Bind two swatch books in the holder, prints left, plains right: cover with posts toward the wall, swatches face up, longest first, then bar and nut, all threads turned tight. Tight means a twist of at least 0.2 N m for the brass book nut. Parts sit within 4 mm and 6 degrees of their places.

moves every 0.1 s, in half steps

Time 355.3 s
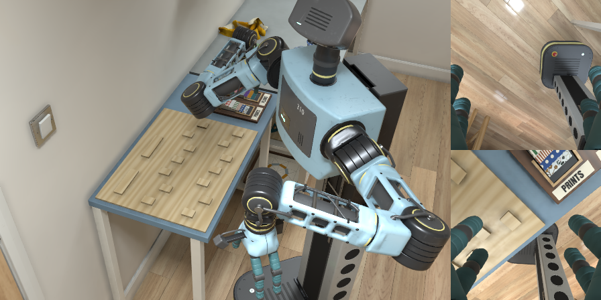C542 R521780641500600500591500541079t518452631i519547631m481548631r481452631e484743577 L517724408500600500466500594112t519566631i519434631m481434631r481566631e590690400

done
